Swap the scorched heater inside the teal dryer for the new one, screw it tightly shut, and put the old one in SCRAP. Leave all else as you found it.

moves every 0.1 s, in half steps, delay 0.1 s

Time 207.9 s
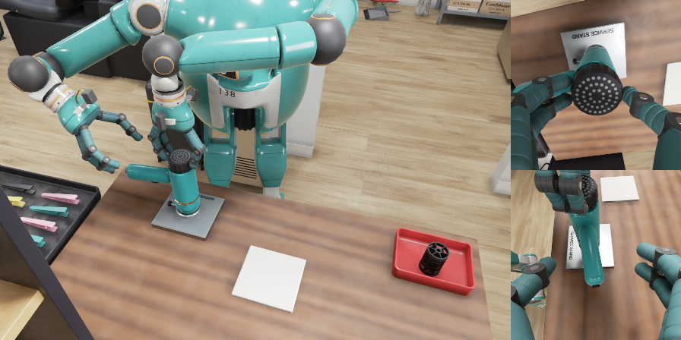C543 R429641418573565478471500404086t500448645i512550646m488551646e360635492 L461641413500600499587500451050t500535645i512468646m488468646e532584435

L498500500502526500500t500501500i500504500m500504500
L498500500500556500500t500499500i500500501m500499500
L500500500500588500500t500488498i500505499m500505499
L500500500500604500500t500479495i500511498m500511498
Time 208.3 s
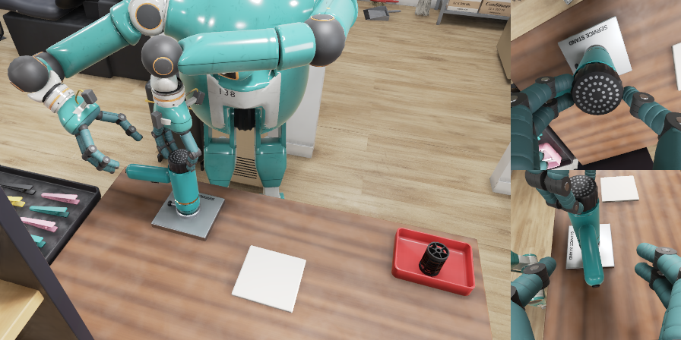C543 R429641418573565478471500404086t500448645i512550646m488551646e360635492 L460641413500600500568500427049t500536646i512469647m488469646e531585435

L500500500500608500500t500474492i500518495m500518495
L500500502500606500500
L500500502500606500500t500476492i500519495m500520495
L500498500500606502500
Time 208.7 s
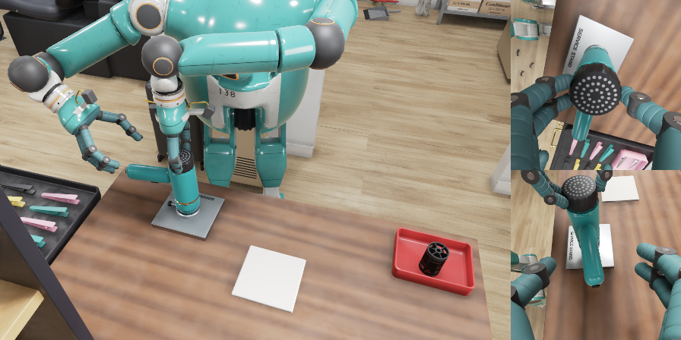C543 R429641417573565478471500404086t500448645i512550646m488551646e360635492 L460641413501600500494500400045t500532645i512470646m488470646e531586435

L500498500500606502500
L500498500500606500500m500519495
L500500500500606500500
L500500500500606500500
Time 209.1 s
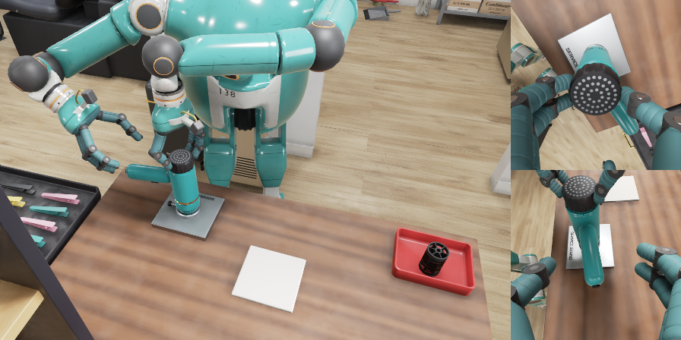C543 R429641418573565478471500404086t500448645i512550646m488551646e360635492 L460641413500600500418500443045t500532645i512470646m488470646e532588435

L500498498500606500500
L498498498500606500500
L498498498500608502500
L498500498500608502500
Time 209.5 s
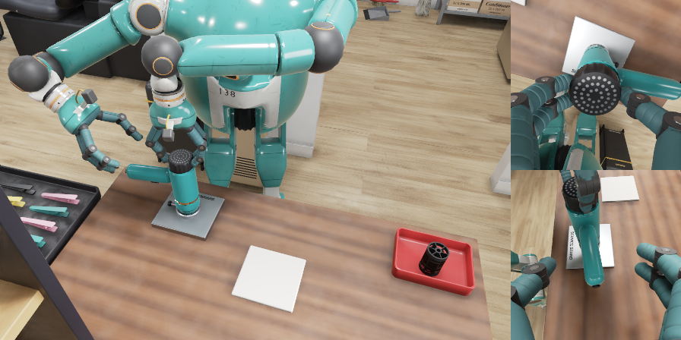C543 R429641418573565478471500404086t500448645i512550646m488551646e360635492 L461641413501600500400501510045t500531645i512470646m488470646e531588435

L498500498500606502500
L498498498500606502500
L498498498502606500500
L496500498502606500500
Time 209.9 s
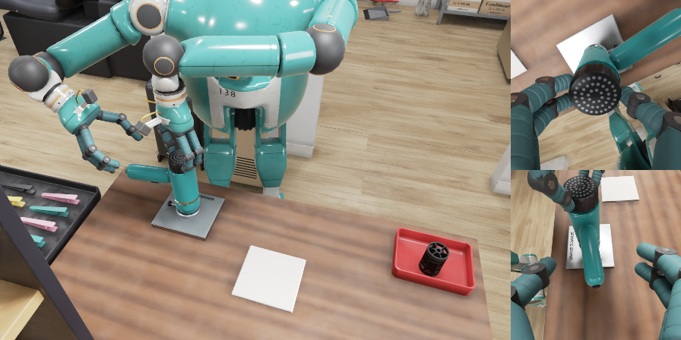C543 R430641418573565478471500404086t500448645i512550646m488551646e360635492 L461641413501600500446501584045t500532645i512470646m488470646e532589435

L496500498500606502500
L496500498500606502500
L496500498502606502500
L496500500502606502500
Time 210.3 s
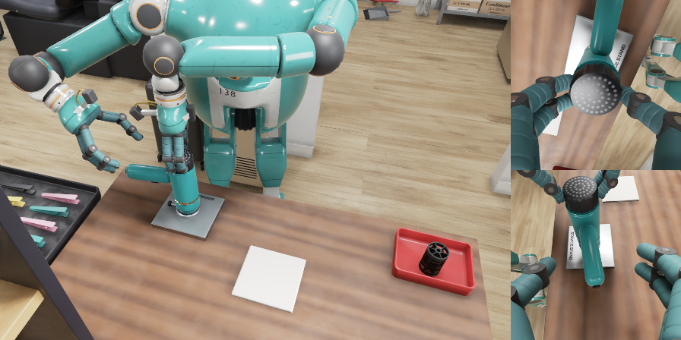C543 R430641418573565478471500404086t500448645i512550646m488551646e360635492 L461641413501600499523501597045t500532645i512470646m488470646e532590434

L496500500502606502500
L496500500502608500500
L496500502500600500500
L496498502500562500500
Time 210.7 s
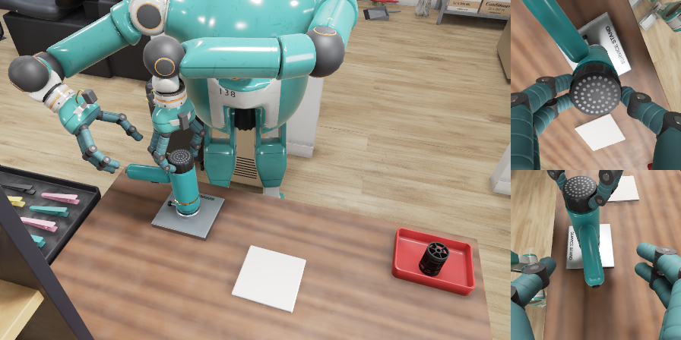C543 R430641418573565478471500404086t500448645i512550646m488551646e360635492 L461641413500600499585500553045t500532645i512470646m488470646e532590434

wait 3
Lt500487497i500510498m500510498
Lt500500499i500501500m500501500
L496500502502498500500t500501500i500498500m500499500
L496500502502488500500t500502500i500497500m500497500
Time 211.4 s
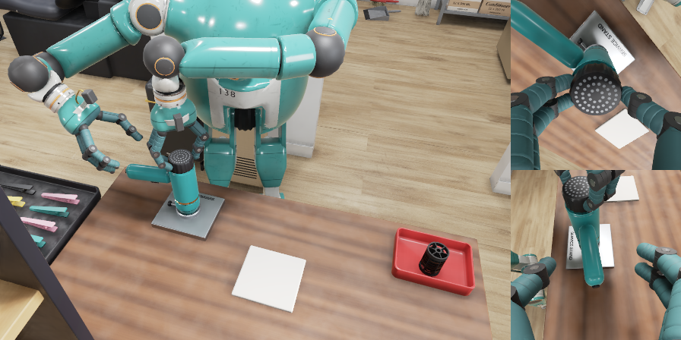C543 R429641417573565478471500404086t500448645i512550646m488551646e360635492 L461641413500600499590500544047t500534645i512470646m488470646e532590434

L498500502500452500500t500502500i500496500m500496500
L500500502500412498500t500504500i500494500m500494500
L500500500500394498500t500504500
L500500500500392500500
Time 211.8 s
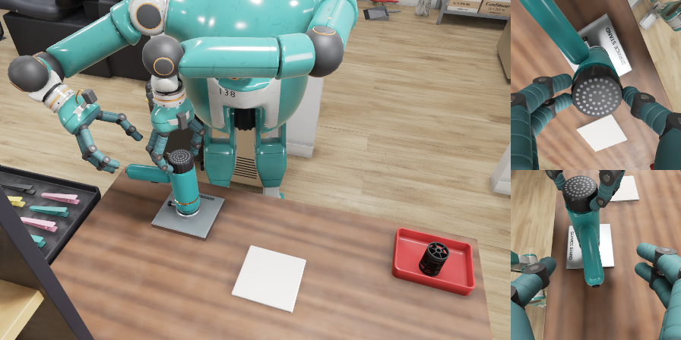C543 R429641418573565478471500404086t500448645i512550646m488551646e360635492 L460641413500600500561500579055t500538645i512465646m488465646e531590435

L500500500500392500500t500500501
L502500500500392500500
L500500500498392498500t500499500
L500500500500390498500
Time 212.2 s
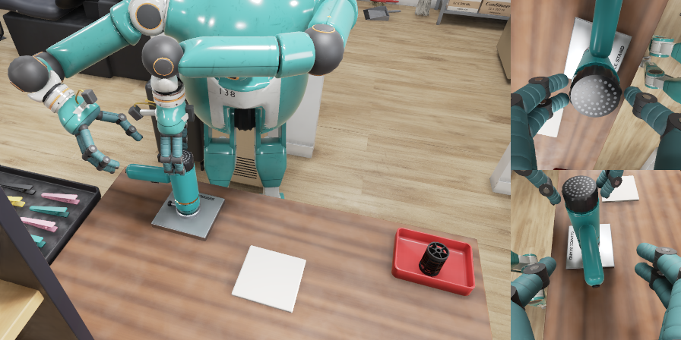C543 R429641418573565478471500404086t500448645i512550646m488551646e360635492 L460641413500600500494500600059t500539646i512463646m488463646e532589435

L500500500500390500500e500504500
L500500498500390500500
L500500500500392500500
L500500500498392500500
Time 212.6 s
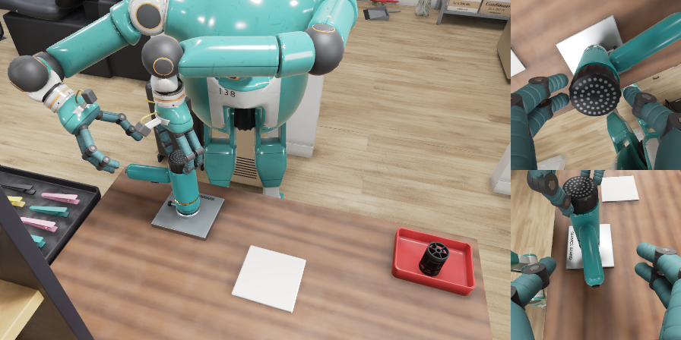C543 R429641418573565478471500404086t500448645i512550646m488551646e360635492 L460641413500600500416500554058t500539645i512463646m488463646e531589435

L500500500498390498500
L500500500500390500500
L500500500500392500500
L500500500500392500500
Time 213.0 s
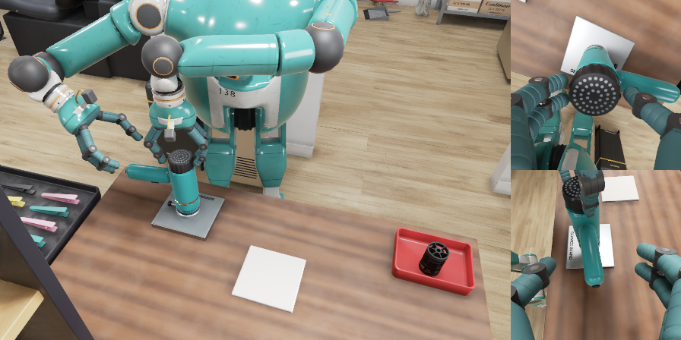C543 R429641418573565478471500404086t500448645i512550646m488551646e360635492 L460641413500600500403500475058t500539645i512463646m488463646e532588435

L500500500500392500500
L500500500500390498500
L500500500500390498500
L500500500500392500500
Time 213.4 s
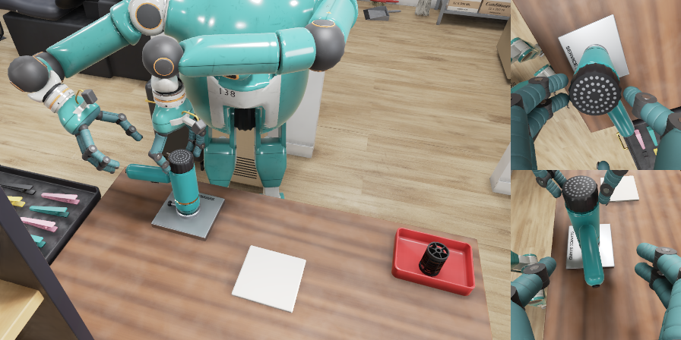C543 R429641418573565478471500404086t500448645i512550646m488551646e360635492 L460641413500600500444500417058t500539645i512463646m488463646e531587435

L500500500500390500500
L500500500500390500500
L500500500498390500500
L500500500500390498500
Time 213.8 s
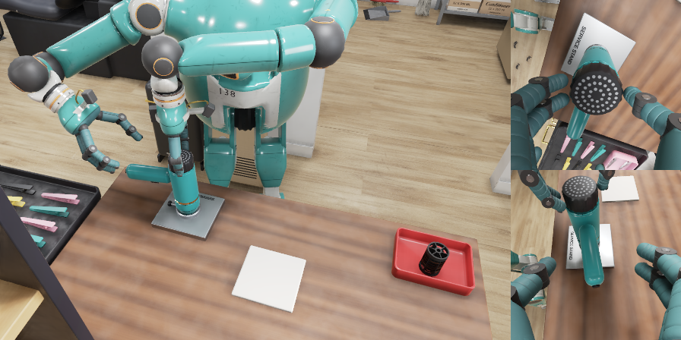C543 R429641418573565478471500404086t500448645i512550646m488551646e360635492 L460641413500600500523500403058t500539645i512463646m488463646e532586435

L500498500500392500500
L500500500500398500500e500500500
L502500500500438500500
L500500500500478500500
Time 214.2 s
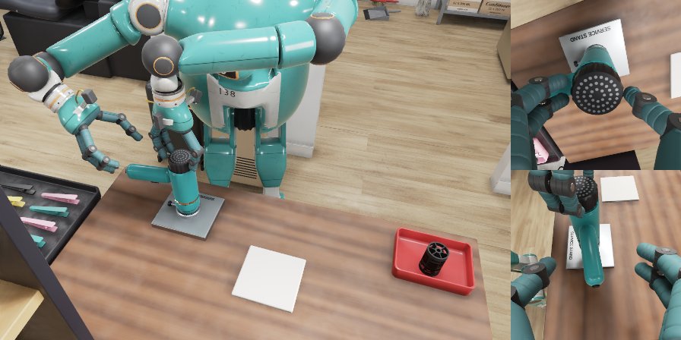C543 R429641418573565478471500404086t500448645i512550646m488551646e360635492 L460641413500600500589500454058t500539645i512463646m488463646e532584435

hold
L500500500
Lt500496500i500504500m500504500
Lt500495500i500505500m500505500
L500500500500502500500
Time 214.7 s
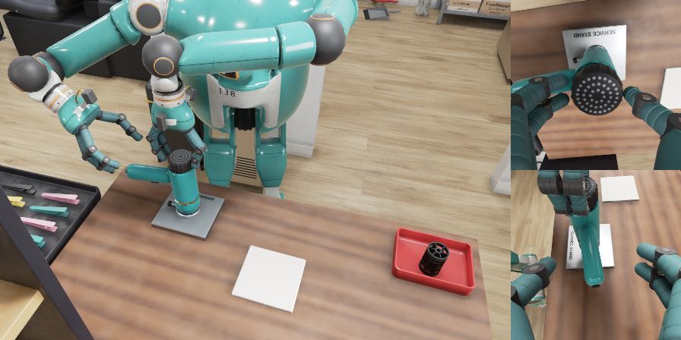C543 R429641418573565478471500404086t500448645i512550646m488551646e360635492 L460641413500600500591500458055t500537645i512465646m488465646e532584435

L500500500500506500500t500495500i500505500m500505500
L500500500500508500500t500501500i500505500m500504500
L498500500500514500500t500501500m500504500
L498500500500526500500t500499500i500500501m500499500
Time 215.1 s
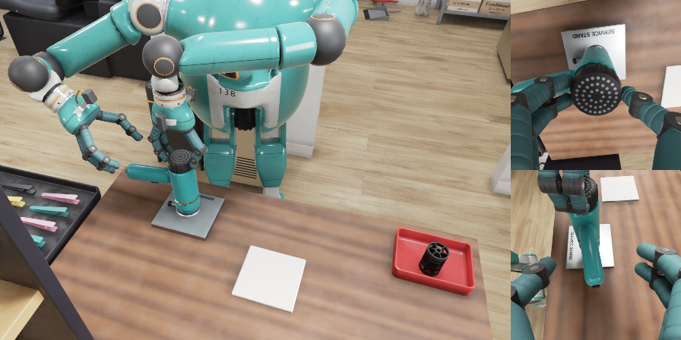C543 R429641418573565478471500404086t500448645i512550646m488551646e360635492 L460641413500600500589500454049t500535645i512469646m488469646e532584435

L500500500500558500500t500488498i500505499m500505499
L500500500500588500500t500479495i500512497m500511498
L500500500500602500500t500474492i500519494m500518495
L498500500500606500500
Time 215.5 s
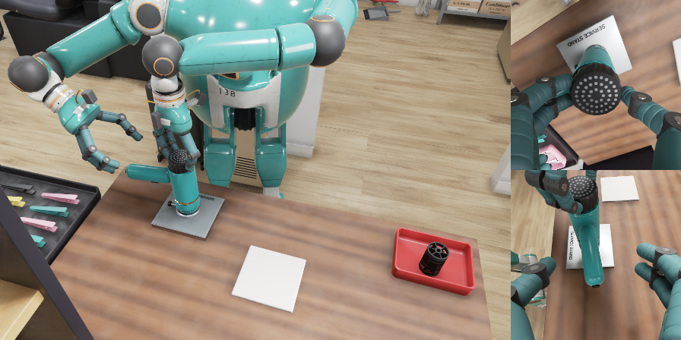C543 R430641417573565478471500404086t500448645i512550646m488551646e360635492 L460641413500600500555499417045t500533645i512470647m488470646e532586435

L498500500500608500500t500476492i500520494m500519495
L500500500500608500500i500520495
L500500500500606500500t500476493
L500500500502606500500
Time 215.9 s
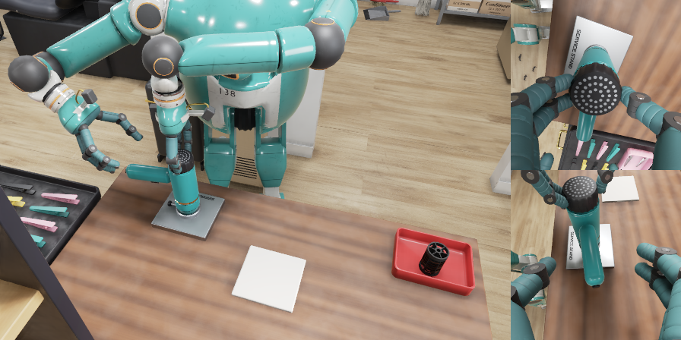C543 R429641418573565478471500404086t500448645i512550646m488551646e360635492 L460641413500600499487500401044t500532645i512470646m488471646e532587435

L500500500502608500500
L500500500500608502500
L498500498500606502500
L498500498500606500500
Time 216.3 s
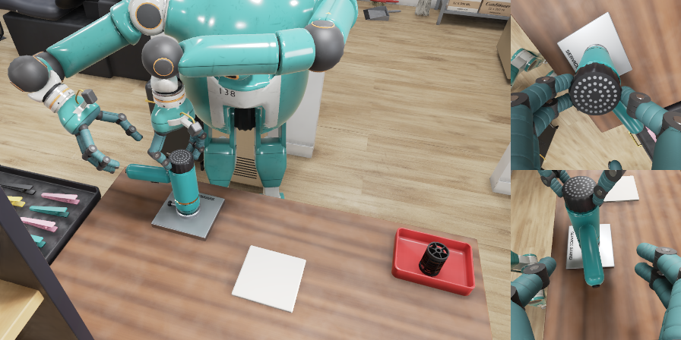C543 R429641418573565478471500404086t500448645i512550646m488551646e360635492 L460641413500600500420500440044t500532645i512470646m488470646e532588435

L498500498500608500500
L498500498500608502500
L498500498500608502500
L498500498500606502500
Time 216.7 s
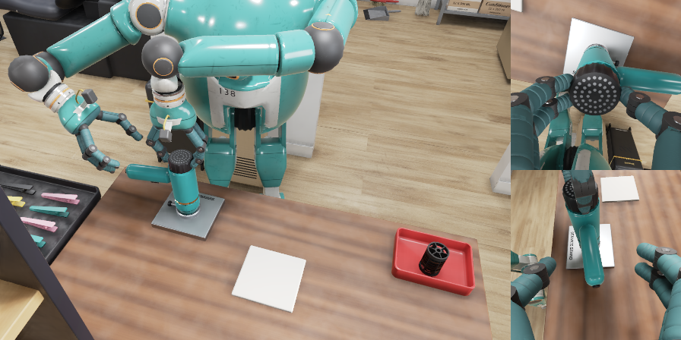C543 R430641418573565478471500404086t500448645i512550646m488551646e360635492 L461641413500600500404500527044t500531645i512470647m488470646e532589435

L498500498500606500500
L496500498500606500500
L496500498500608502500
L496500498502608502500
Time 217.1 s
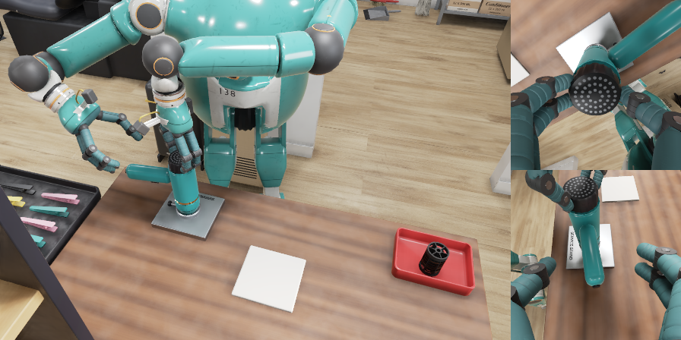C543 R430641418573565478471500404086t500448645i512550646m488551646e360635492 L461641413501600500444501583044t500531645i512470647m488470646e531589435

L496500498502608502500
L496500498500608502500
L496500500500606502500
L496500500500608500500
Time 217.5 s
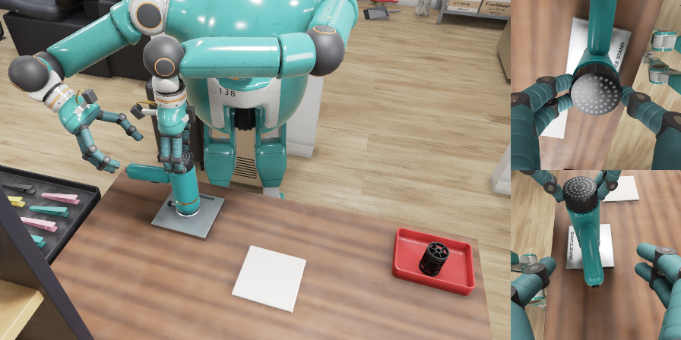C543 R430641418573565478471500404086t500448645i512550646m488551646e360635492 L461641413500600499532501595044t500532645i512470647m488471646e532590435

L494500500502606500500
L496500500502600500500
L496500502500562500500
L496500502500524500500
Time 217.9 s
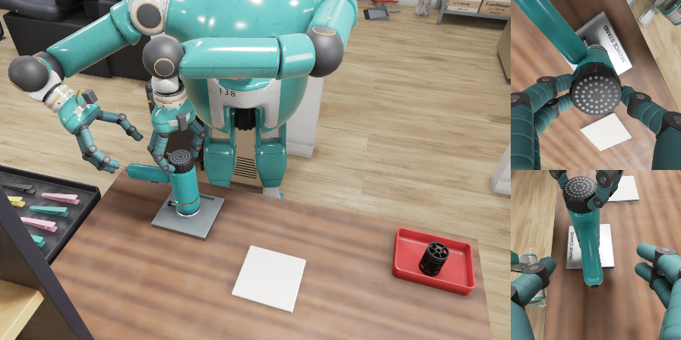C543 R430641418573565478471500404086t500448645i512550646m488551646e360635492 L461641413500600500587500549044t500532645i512471647m488471646e532590435

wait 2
L496500502500498500500t500481495i500514497m500514497
Lt500493499i500505499m500505499
L496500502500496500500t500501500i500499500m500499500
L498500502500488500500t500502500i500498500m500498500
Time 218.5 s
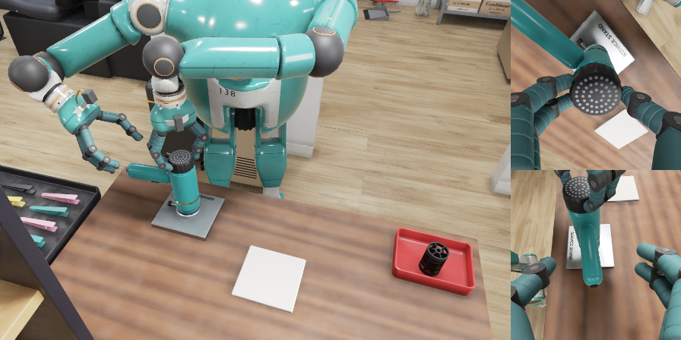C543 R430641418573565478471500404086t500448645i512550646m488551646e360635492 L461641413500600499589500545045t500533645i512471647m488471646e532590435

L498500502500454500500t500502500i500496500m500496500
L498500502500418500500t500503500i500495500m500496500
L500500500500400500500t500505500i500494500m500494500
L500500500500398500500
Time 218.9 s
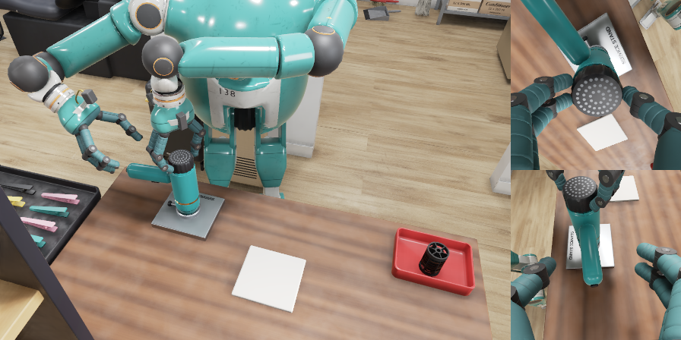C543 R429641418573565478471500404086t500448645i512550646m488551646e360635492 L460641413500600499570500572052t500537646i512467647m488468646e531590435

L500500500500396500500t500501500
L500500500500396500500
L500500500500396500500
L500500500500398500500e500504500
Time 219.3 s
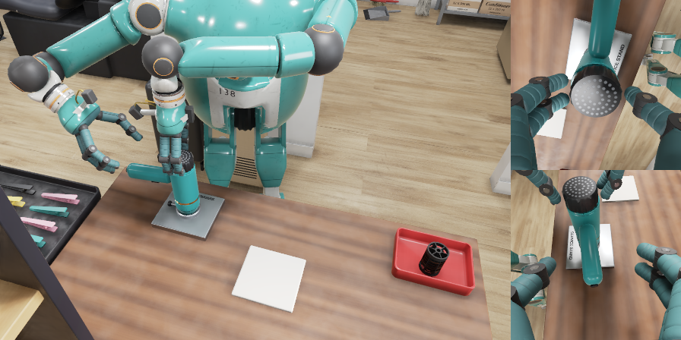C543 R429641418573565478471500404086t500448645i512550646m488551646e360635492 L460641413500600500499500600059t500540646i512463647m488463646e531589435

L500500500500398500500
L500502500500398500500
L500500500500396498500
L500500500500396498500
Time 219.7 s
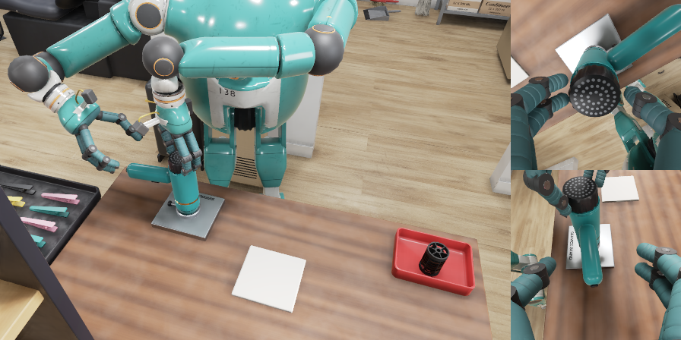C543 R429641418573565478471500404086t500448645i512550646m488551646e360635492 L460641413500600500429500571059t500539646i512463647m488463646e532590435

L500500500500398500500
L500500500498398500500
L500500500498398500500
L500500500500398500500
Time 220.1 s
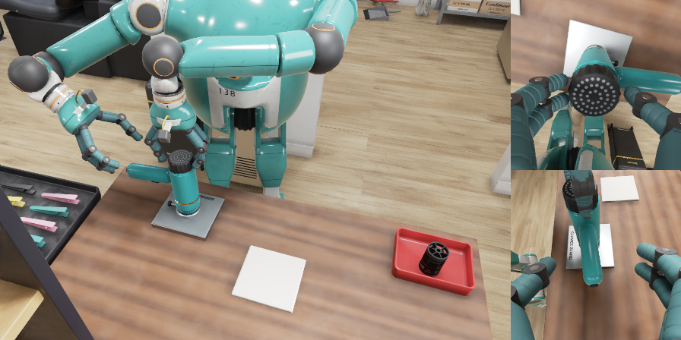C543 R429641418573565478471500404086t500448645i512550646m488551646e360635492 L460641413500600499400500491059t500539646i512463647m488463646e532588435

L500500500500396500500
L500500500500396500500
L500500500500398500500
L500500500500398498500
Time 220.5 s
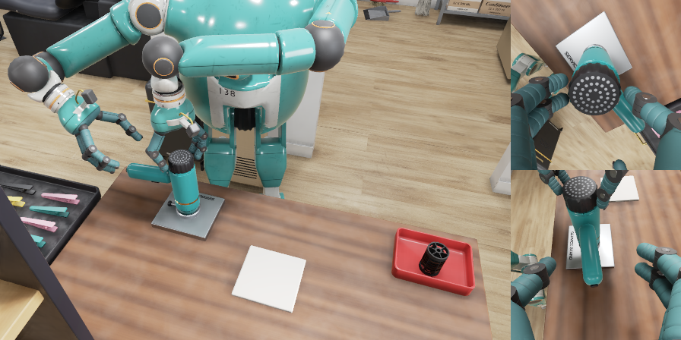C543 R429641418573565478471500404086t500448645i512550646m488551646e360635492 L460641413500600500436500423059t500539646i512463647m488463646e532587435

L500500500500398498500
L500500500500398500500
L500500500500396500500
L500500500500396500500
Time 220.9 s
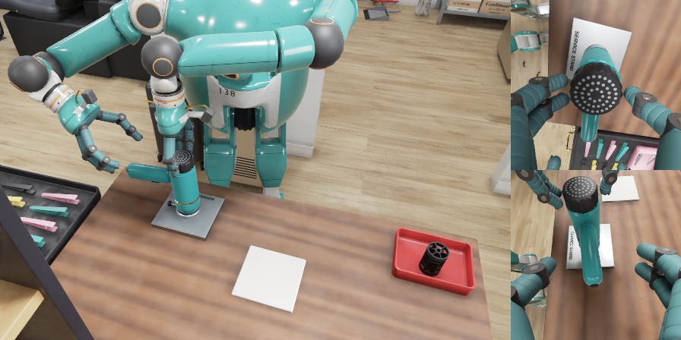C543 R429641418573565478471500404086t500448645i512550646m488551646e360635492 L460641413500600500498500400059t500539646i512463647m488463646e531586435

L500500500500398500500e502500498
L500500500500398500500
L500500500500398500500
L500498500498406500500
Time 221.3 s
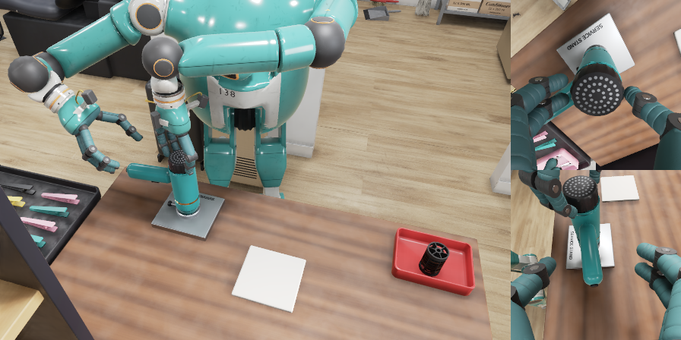C543 R429641418573565478471501404086t500448645i512550646m488551646e360635492 L460641413500600500569500428059t500539646i512463647m488463646e532586435

L500500500500442500500
L500500500500478500500
hold
hold
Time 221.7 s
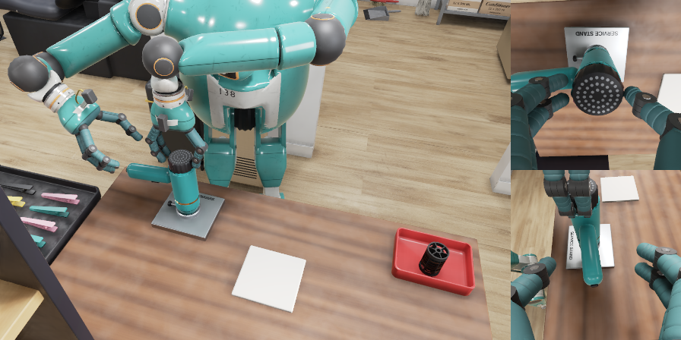C543 R429641418573565478471500404086t500448645i512550646m488551646e360635492 L460641413500600500594500466059t500539646i512463647m488463646e532584435

L502500500500502500500t500496500i500504500m500504500
Lt500495500i500505500m500505500
L500500500500504500500t500495500i500505500
L500500500500510500500t500495500i500505500m500505500
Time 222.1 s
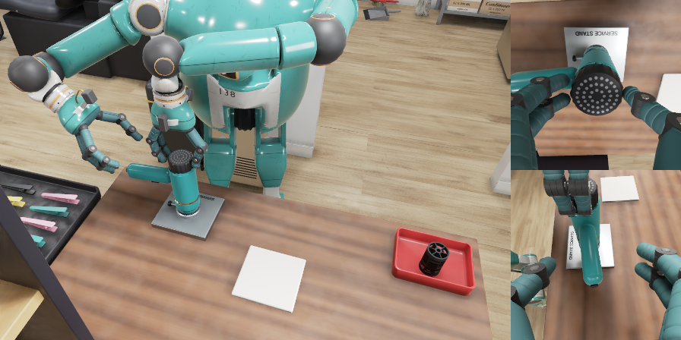C543 R429641418573565478471500404086t500448645i512550646m488551646e360635492 L460641413500600499594500466054t500537646i512465647m488466646e532584435

L500500500500518500500t500500499i500505500m500505500
L498500500500532500500i500505500
L498502500500564500500t500501500i500501500m500501500
L500502500502596500500t500489498i500506498m500504499
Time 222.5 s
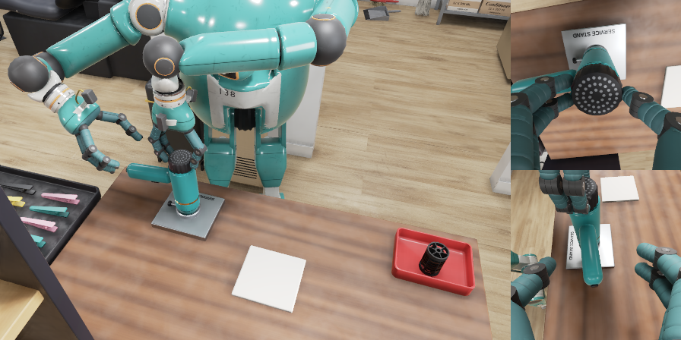C543 R429641418573565478471500404086t500448645i512550646m488551646e360635492 L460641413500600499585500447049t500536645i512470647m488471646e532585435

L502500500502608500500t500479496i500512497m500511498
L500500500500610500500t500473492i500518495m500517495
L500500502500612500500m500518495
L500498502500612500500i500520495m500519495
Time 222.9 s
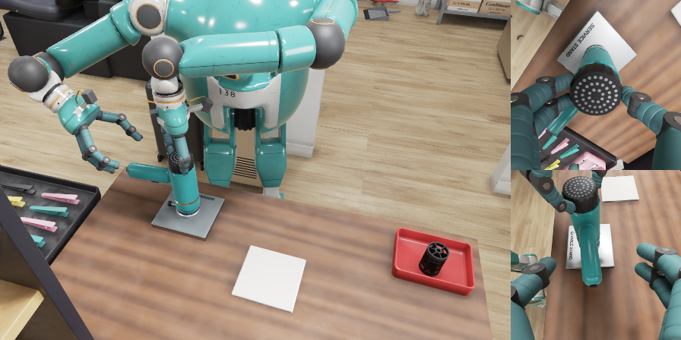C543 R429641417573565478471500404086t500448645i512550646m488551646e360635492 L460641413500600500531500405045t500532645i512470646m488471646e532586435

L500498500500610500500
L500498500500610502500
L500498500500612502500
L500498500500610500500
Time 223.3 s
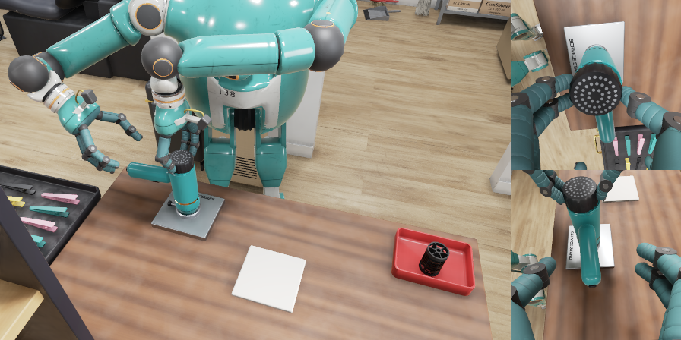C543 R429641418573565478471500404086t500448645i512550646m488551646e360635492 L460641413500600500450500414045t500532645i512470647m488471646e532587435

L500500498500610500500
L500500498500612502500
L500498498500612502500
L498498498500610500500
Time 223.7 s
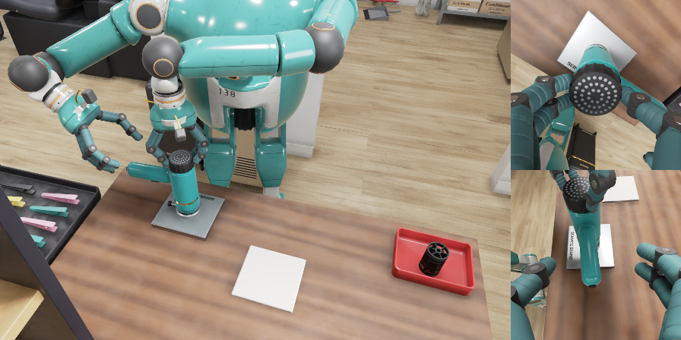C543 R429641418573565478471500404086t500448645i512550646m488551646e360635492 L461641413500600500400500490045t500532645i512470647m488470646e532589435

L498500498500610500500
L498498498500608502500
L498498498500594502500
L496500498500576502500
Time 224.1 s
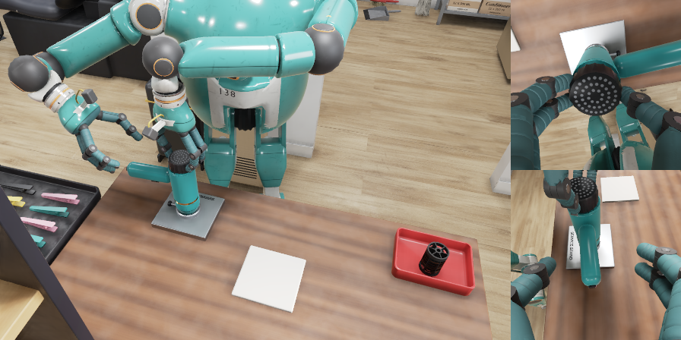C543 R430641418573565478471500404086t500448645i512550646m488551646e360635492 L461641413501600500419501558045t500532645i512470647m488470646e532589435

L496498498502560502500
L496498498502548502500
L496498498500542502500
L496498498500540502500
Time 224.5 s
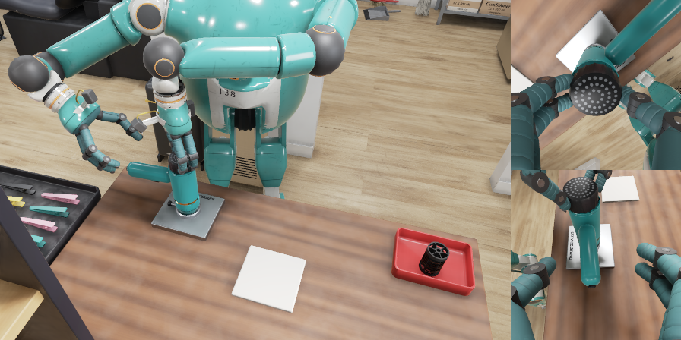C543 R430641418573565478471500404086t500448645i512550646m488551646e360635492 L461641413501600500459500591045t500532645i512470647m488471646e532590434

L494498498500540500500
L494498500500540500500
L494498500502542502500
L496498500502542502500
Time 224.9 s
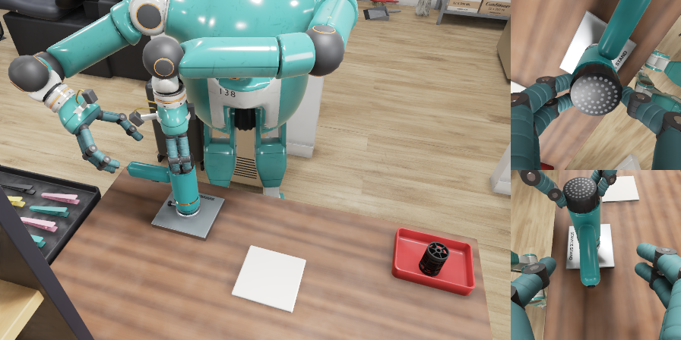C543 R430641418573565478471500404086t500448645i512550646m488551646e360635492 L461641413501600499488501599044t500532645i512470647m488471646e532590434

L494498500502542502500
L494498500500542500500
L494498500500540500500
L494498500502540500500
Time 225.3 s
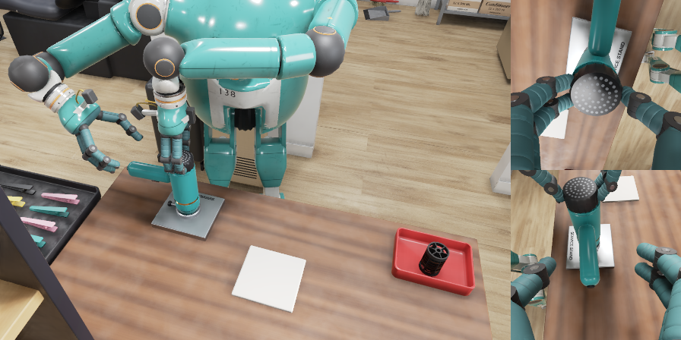C543 R430641418573565478471500404086t500448645i512550646m488551646e360635492 L461642413501600499520501598044t500532645i512470647m488471646e532590434

L494498500502536502500
L496498502502530502500
L496498502502528500500
L494498502500528500500
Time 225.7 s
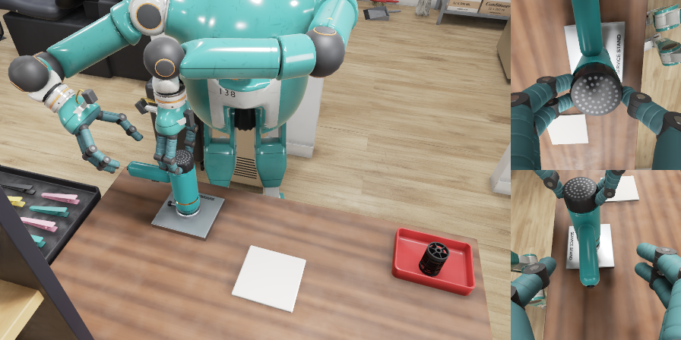C543 R430641418573565478471500404086t500448645i512550646m488551646e360635492 L461642413500600500544500590044t500532645i512471647m488471646e532590434

L494498502500528500500
L496498502502528500500
L496498502502528500500
L496498502502526500500
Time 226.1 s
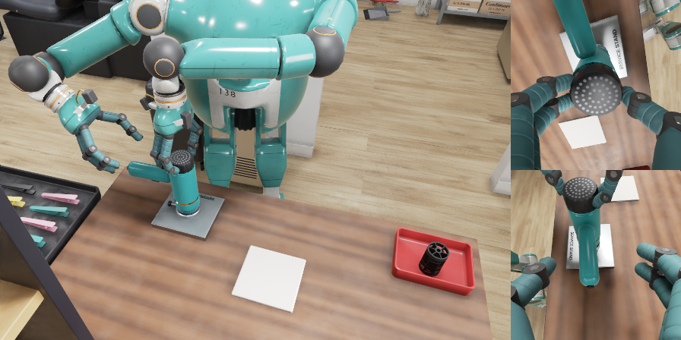C543 R430641418573565478471500404086t500448645i512550646m488551646e360635492 L461642413500600499560500580044t500533645i512471647m488471646e532590434

L496498502500524500500
L496498502500520500500
L496498502502512500500
hold
